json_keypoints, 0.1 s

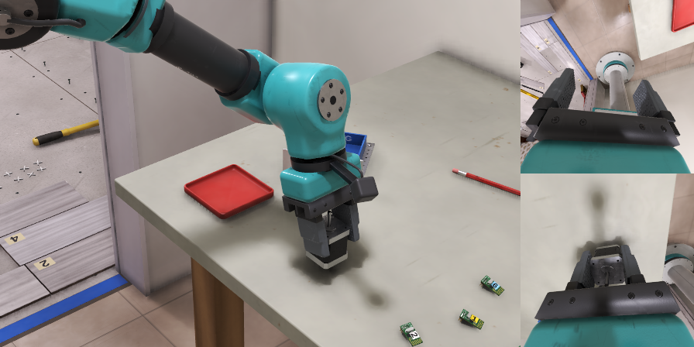R 813 -167 812, 15 -22 -96, -84 -55 -1, 42. L 563 220 981, 0 0 -100, 0 -100 0, 94. Camera 637 -1044 1478, 8 84 -54, 100 -9 0
{"right": {"points": [794.8, -140.1, 928.0, 839.1, -150.0, 812.7, 787.3, -184.0, 812.3]}, "left": {"points": [562.8, 220.4, 1101.0, 562.8, 163.3, 981.1, 562.8, 277.3, 981.0]}}

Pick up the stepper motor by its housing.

{"right": {"points": [781.4, -174.3, 930.0, 818.8, -192.9, 814.6, 772.5, -214.3, 814.4]}, "left": {"points": [562.7, 220.2, 1101.2, 562.7, 163.2, 981.2, 562.7, 277.2, 981.2]}}
